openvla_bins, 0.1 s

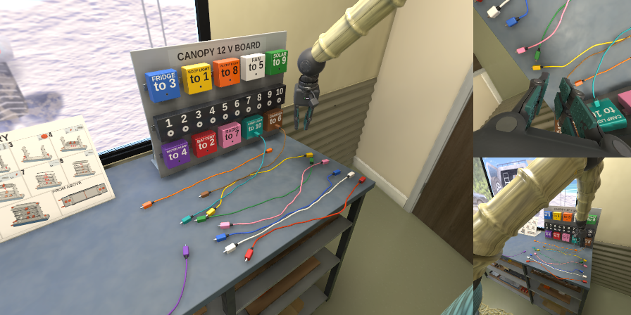R 246 -134 946, 4 73 68, -99 -8 14, 22. Camera 1439, -3 -84 -55

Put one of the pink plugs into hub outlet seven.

142 130 123 129 144 139 50
